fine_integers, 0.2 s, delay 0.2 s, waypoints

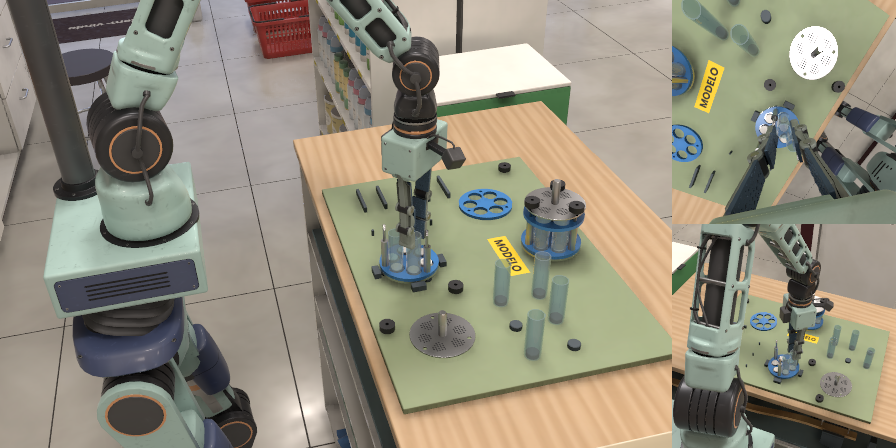R 434 -44 112, -2 0 -100, -75 -66 1, 24. Base. Camera 148 -1032 832, 13 82 -56, 98 -20 -7
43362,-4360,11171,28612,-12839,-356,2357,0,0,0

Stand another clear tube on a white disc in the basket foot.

43449,-4347,11258,28612,-12835,-374,3103,-7,-4,0
